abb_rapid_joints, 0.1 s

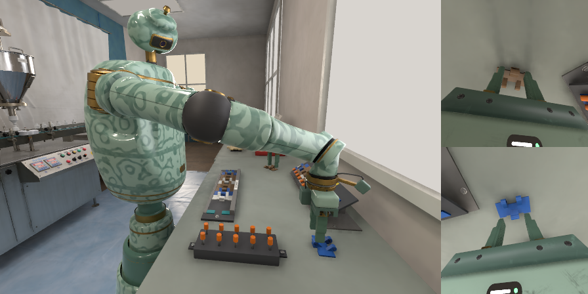R joints 86 31 -100 64 113 -85 -119, 579 -250 43, 1 1 -100, -4 -100 -1, 42. L joints 87 47 -108 67 116 -77 80, 543 385 23, 0 0 -100, 61 -79 0, 42. Torso joints 363. Base. Camera 403 -741 365, -13 97 -21, 99 13 -2
T_ROB_R: MoveAbsJ [85.5,31.4,-100.1,64.0,113.4,-84.9,-119.3], vmax, fine, tool0;
T_ROB_R: g_MoveTo 41.5;
T_ROB_L: MoveAbsJ [87.0,46.6,-107.9,66.9,116.1,-77.3,79.9], vmax, fine, tool0;
T_ROB_L: g_MoveTo 41.6;
Set_torso [362.8];
Set_base [0.0,0.0,0.0];

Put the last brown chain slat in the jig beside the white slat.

T_ROB_L: MoveAbsJ [86.3,46.1,-107.8,66.1,115.9,-76.7,79.5], vmax, fine, tool0;
T_ROB_L: g_MoveTo 10.6;
